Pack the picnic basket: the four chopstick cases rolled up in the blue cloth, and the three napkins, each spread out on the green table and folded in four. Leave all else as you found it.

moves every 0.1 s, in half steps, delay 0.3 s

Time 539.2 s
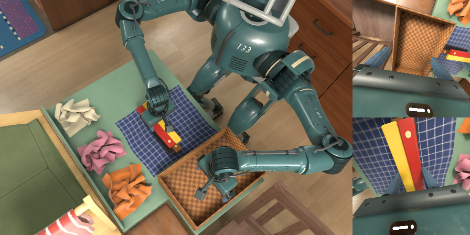C565 R496791378500600500422500437053e470725448 L538754315500600500440500580110e611711325

hold
hold
hold
hold
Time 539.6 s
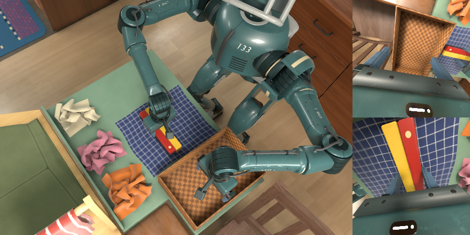C565 R497796375500600500420500440053e472728445 L538754315500600500440500580110e611711325

hold
R500500500
R500502500
R500506500
R500506500
R500506500
R500506500
R500506500
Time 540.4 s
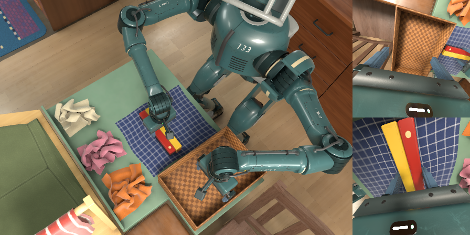C565 R497796376500600500420500440053e472728445 L538754315500600500440500580110e611711325

R500506500
R500506500
R500506500
R500500500
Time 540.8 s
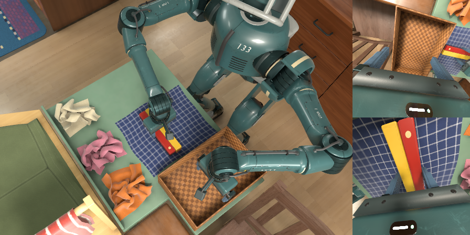C565 R497798376500600500420500440053e472729445 L538754315500600500440500580110e611711325

hold
hold
hold
hold
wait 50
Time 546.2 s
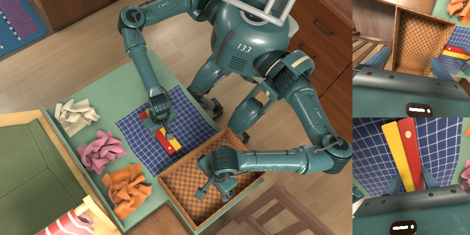C565 R497798376500600500420500440053e472729445 L538754315500600500440500580110e611711325

hold
hold
R500500500500500500508
hold
R500500500500500500510
R500500500500500500506
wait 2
R500498500500500500503
hold
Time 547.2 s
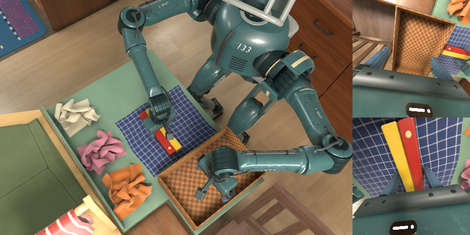C565 R497798376500600500420500440060e472729445 L538754315500600500440500580110e611711325

R500500500
hold
hold
hold
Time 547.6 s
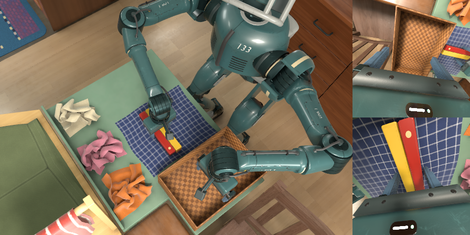C565 R497798376500600500420500440062e472729445 L538754315500600500440500580110e611711325

R500492500 L496502502500504500500
R500484500 L492502504500508500491
R500472500498500499500 L485504507500514500500
R500464500 L478506509500520500490
R499466502 L473508513500526500500
R496476502 L471510516500530500495
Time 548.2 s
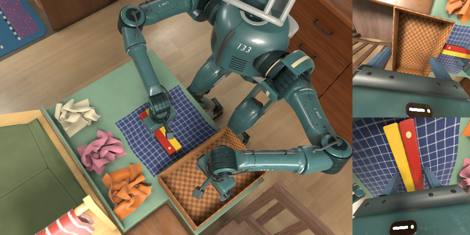C565 R497796376500600500420500440062e472728445 L537755316500600500444500583101e611711324

R492482504 L468510516500532500500
R488484506500500500497 L469510515500532500495
R486486509 L469510515500532500500
R483486510 L469512515500532500496
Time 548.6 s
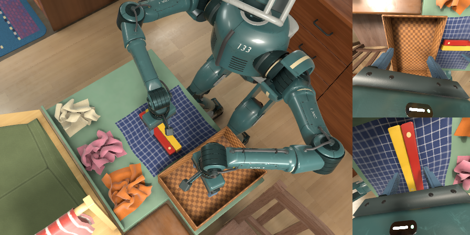C565 R496789376500600500420500440062e471725446 L531757319500600500462500592089e606711324

R480488510 L468512516500530500500e472496504
R477490511 L468512516500530500495e471494506
R476492512 L468510516500532500500
R477494511500500500496 L470512518502532501495
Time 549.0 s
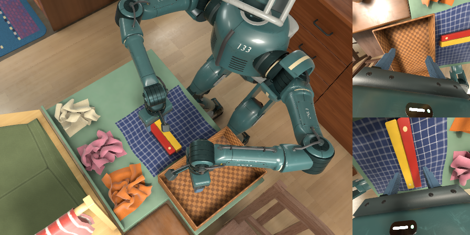C565 R493786378500600499420500440059e470724449 L524759322500600500485500599080e599711324

R477498511 L470514518502530501500
R477498508500500500494 L470518518500530500494
R477500508 L469518519499532502500
R478502506500502500497 L469518519500532500494
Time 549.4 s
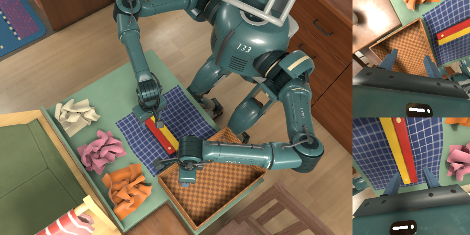C565 R488784380500600499420500440055e468723452 L517761325500600500508500600070e592711325

R478504506 L471518519500530500500
R478504506502500501496 L470522520500530500494
R476506505 L470524520500530500500e474504508
R475506504500500500496 L470526520500532500494
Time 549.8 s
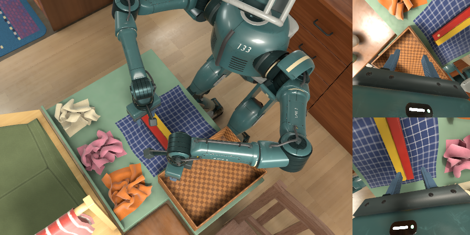C565 R483785382501600499420500440050e467723455 L510765329500600500532500595058e586713326

R475508504 L472526522499532502500
R473508503500500500495 L471530523500532503493
R472512502 L469536522502530501500
R469514502500500500494 L466540522500530500492
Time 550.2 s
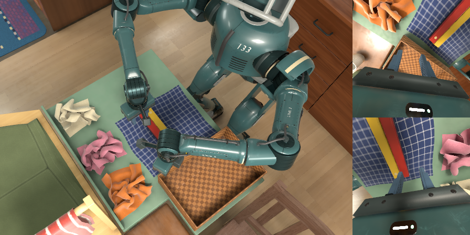C565 R478786383500600500420500440042e466724456 L504771334501600500553500585046e579715328

R468516499 L468548524500528500500
R468518496499500502495 L471554523500524500495e466522512
R472526492 L474562518500518500500e469522512
R474534491500500500497 L479564512500512500497
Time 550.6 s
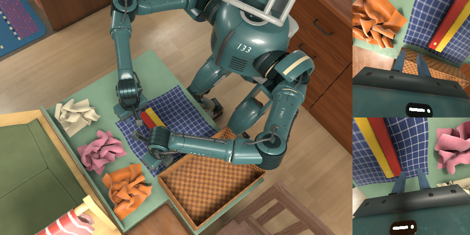C565 R472788383501600500420500440031e465726457 L497779338500600500571500570031e572719329

R480536490 L487560508
R484534491 L492550507499502502500
R490524493 L495536504499502502500
R495516496 L498522503
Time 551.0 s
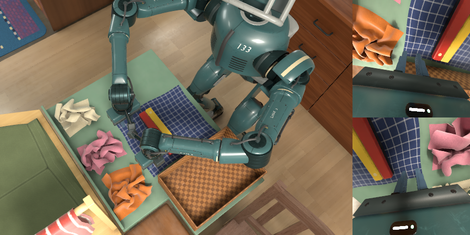C565 R466794381500600500420500440023e465730456 L491792342501600500579499561023e565725332

L497510500
hold
hold
hold
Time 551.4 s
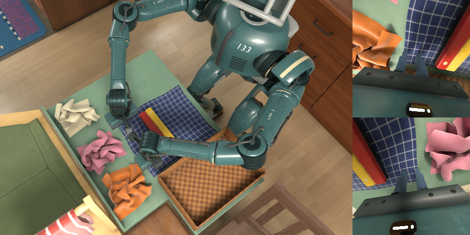C565 R464799380500600500420500440023e466733454 L490799342500600500580500560023e563729332

R498502499 L500502500
R498508499 L500508500
R500514500 L502514501
R502516501 L502516501
R502516501 L500516500
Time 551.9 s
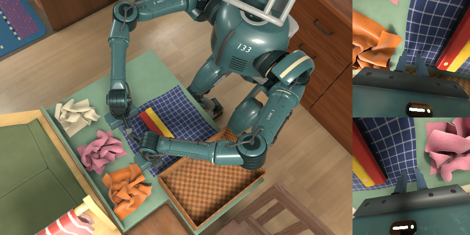C565 R464799380500600499420500440023e466733454 L490799342500600500580500560023e563729332

R500514500 L500514500
R500512500 L500514500
R500512500500500500497 L500512500501500498497
L500510500501500498490
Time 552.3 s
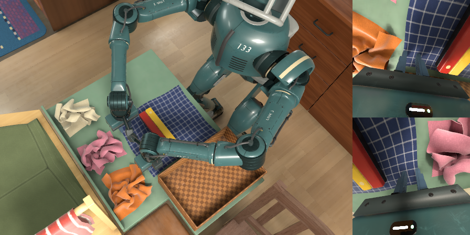C565 R464802380500600499420500440023e466735454 L490802342500600500580500560023e562731332

R498510499
L502510501501500498509
R499508502 L502508501
hold
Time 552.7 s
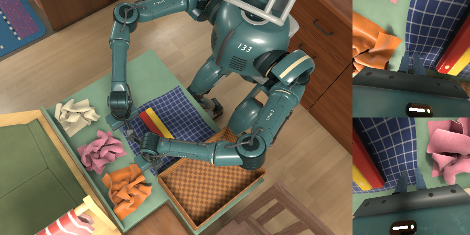C565 R464803380500600499420499440020e466735454 L490802343500600499580501560013e562731332

R498508499501500498503 L500508497
hold
hold
R499508502500500500497
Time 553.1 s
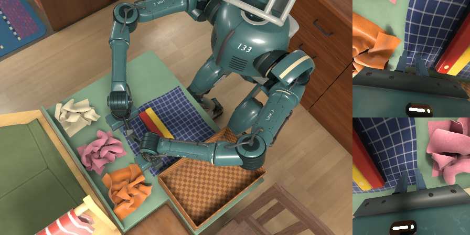C565 R464802380500600499420499440020e466735454 L490802343500600500580500560022e562731332

hold
hold
hold
hold
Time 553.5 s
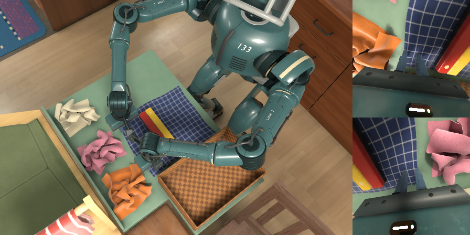C565 R464802380500600499420500440020e466735454 L490802343500600500580500560022e562731332

R502508501502500501497 L501508498500500500496
L503508500
R503508502501500498496 L504508501501500498492
R505508504 L505506504
R504508505501500498496 L505508504501500498496
R505508506 L506508505
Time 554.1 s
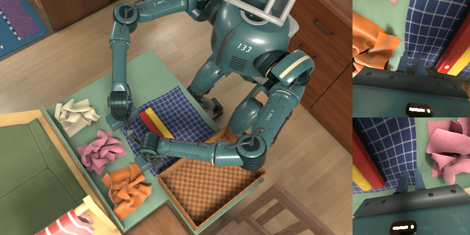C565 R464803380499600499420499440017e466735454 L490802343499600500580501560018e563731332

R504508505500500500497 L506508502501500498497
R505508504 L506508502
R504508505501500498495 L506508502500500500495
R504508505 L506508502
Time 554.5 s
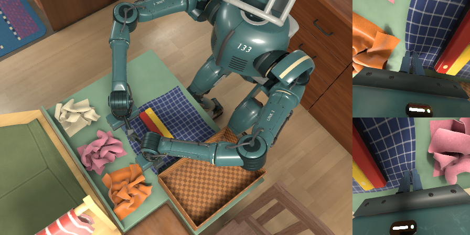C565 R465803380500600499420500440009e465735455 L491802343499600500580501560009e563731331

R504508505 L506508502
hold
hold
hold
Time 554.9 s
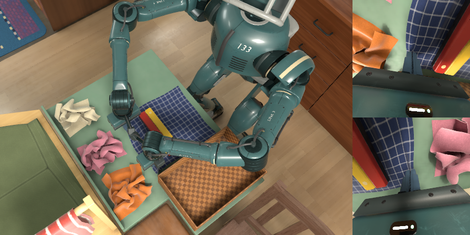C565 R465802381500600499420499440002e465735455 L492802344499600500580501560002e564731331

hold
hold
L504508498500500497500
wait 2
R500506503 L503506500
R502502504502500501500 L503502500
R502494504500498503500 L504494501500500500500
R505486504499498504500 L506484502498500503500
R505476504498500506500 L506476505495500504500
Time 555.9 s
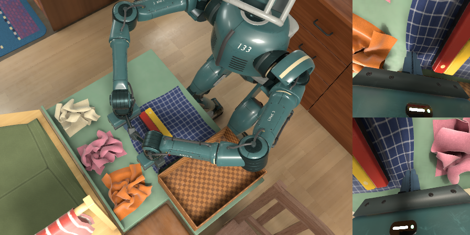C565 R466802381500600499420499440002e465735455 L492802344499600500580501560002e564731331

R506474505497500508500 L506474505494500505500
R508476506494500508500 L508476506494500508500
R510478507494500508500 L511478508494500508500
R511478508493500510500 L513478509493500510500
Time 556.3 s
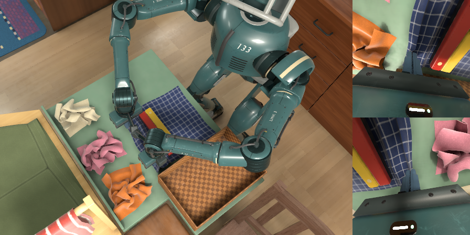C565 R467800382497600498420497440002e465732457 L493799345498600498580503560002e566729330

R513482509492500511500 L513480509492500511500
R515484511491500513500 L515484511491500513500
R515486511489500515500 L516486512491500513500
R515486511489500515500 L518486513489500515500e525480493
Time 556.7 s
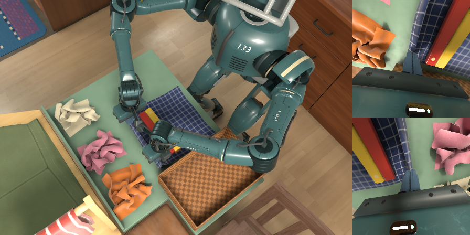C565 R469795383490599494421489440002e464728460 L495794347491599493579511560002e570725329

R515490511489500515500 L516488512488500516500e524480495
R515492511488500516500 L515492511488500516500
R515492511488500516500 L515494511488500516500
R514494508488500516500 L515494511489500515500
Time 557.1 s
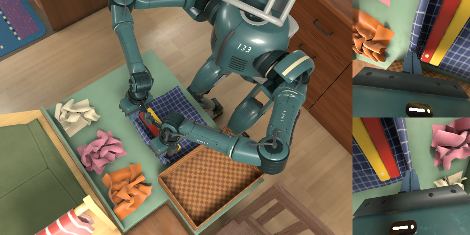C565 R472791386480597486423475441002e463724465 L499791349481597485577524559002e576722327

R513496509488500516500 L515496511489502515500
R511496508488500516500 L513498509488500516500
R511498508488500516500 L513498509488500516500
R511500508488500516500 L511498508488500516500
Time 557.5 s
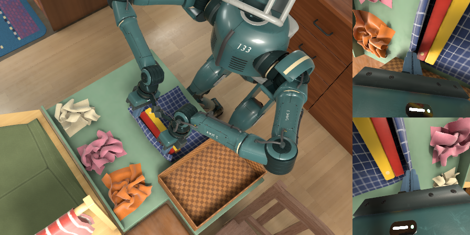C565 R475790388469592477427461444002e462722467 L502789352470592476574538556002e580719326

R511500508488500516500 L511500508488500516500
R510502507488500516500e502494494 L511504508488500516500
R510504507488500516500 L511504508488500516500
R508504506488500516500 L511506505487500515500
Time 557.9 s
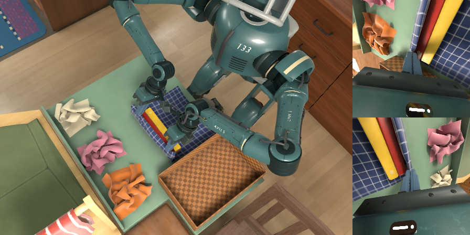C565 R477789390458585469432447449002e462721468 L504788354459585468568552551002e582720325

R508506506488500516500 L510506507487500515500
R508506506491500516500 L508506506489500515500
R506506505493500512500 L506506505491500513500e493508500
R505504504494500508500 L505504504493500510500e490504503
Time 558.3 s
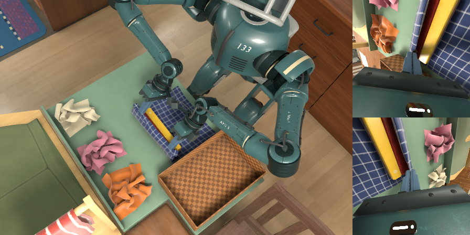C565 R479790391448576461439435454002e463721467 L507789355449577461561564546002e582722325

R503502502495500506500 L502502504496500505500
R502500501498500503500 L502502501499500502500
hold
hold
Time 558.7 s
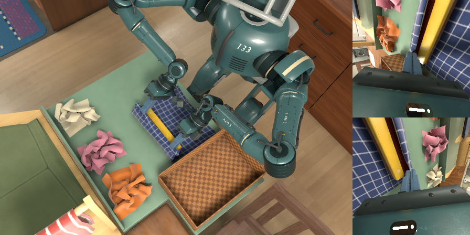C565 R481791392442569456446427458002e463723464 L508790356442568456555573541002e580724325

hold
R502502501499500502500 L502500501499500502500
R503502502 L503500502498500503500
R505502504498500503500 L505502504498500503500
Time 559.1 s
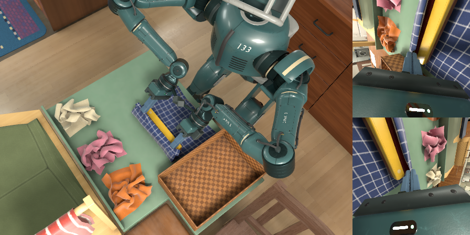C565 R481791393441567456447426459002e463723463 L508790357442568455554574541002e580724325

R506502505496500505500 L506502505496500505500
R508502506496500505500 L506502505496500505500
R508502506496500505500 L506500505496500505500
R506502505496500505500 L505500504496500505500
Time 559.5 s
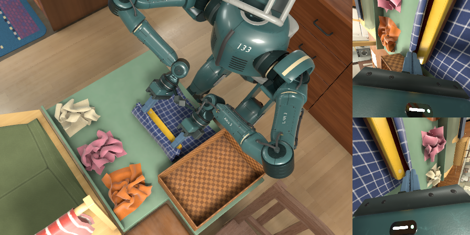C565 R482791393440565455448424460002e463724463 L509791357440566454553575539002e580725325

R505502504 L505502504498500503500
R502500501499500502500
hold
R500500500
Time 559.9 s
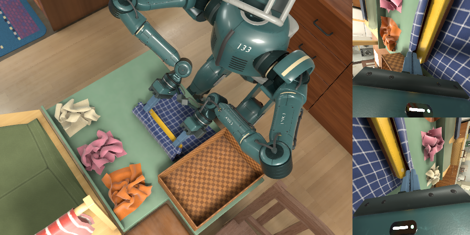C565 R483792394438562453451422462002e464725461 L510791358438562453550578537002e579726325

hold
R500500500500500500510 L500500500500500500510
R500498500500500500505 L500498500500500500505
R500498500500500500506 L498498499500500500504
R500496500501500498500 L498498499501500498500
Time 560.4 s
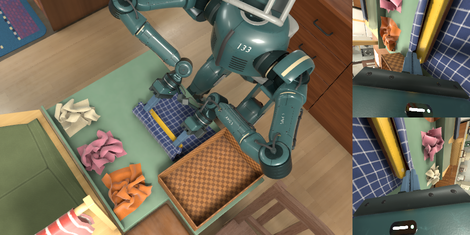C565 R483792394437562453451421462002e464725461 L511791358438562453550578537003e578726325

R498496499502500497514 L500496500501500498514
R498496499 L500494500501500498500
R500496500501500498503 L498496499502500497503
R500496500 L498498499
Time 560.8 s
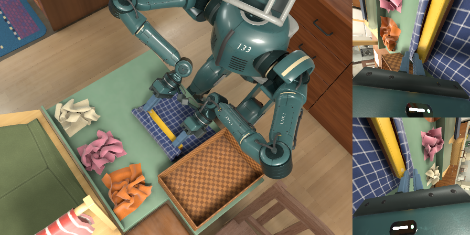C565 R483791394438563453450422462015e464725461 L511791358438563453550578538015e579726325

R500498500501500498500
L500498500
hold
hold
